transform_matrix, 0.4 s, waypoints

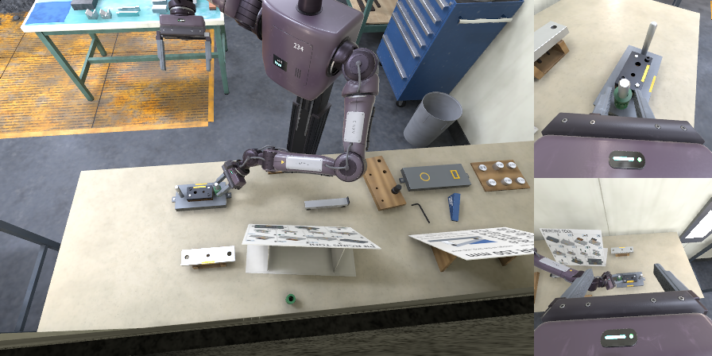R 451 -128 1414, 57 49 -65, 69 -72 6, 110. L 535 -19 926, 71 -33 -62, -42 -91 0, 39. Base. Camera 791 434 1922, -37 -29 -88, -64 77 2
right matrix: 0.440 0.691 0.574 0.451 0.488 -0.720 0.493 -0.128 0.754 0.063 -0.654 1.414; gripper: 0.110
left matrix: 0.560 -0.422 0.713 0.535 -0.264 -0.907 -0.330 -0.019 0.785 -0.003 -0.619 0.926; gripper: 0.039
base: 0.000 0.000 0.000

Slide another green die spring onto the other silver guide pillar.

right matrix: 0.440 0.691 0.574 0.451 0.489 -0.720 0.492 -0.128 0.753 0.064 -0.654 1.414
left matrix: 0.560 -0.422 0.713 0.522 -0.263 -0.907 -0.329 -0.012 0.785 -0.003 -0.619 0.937
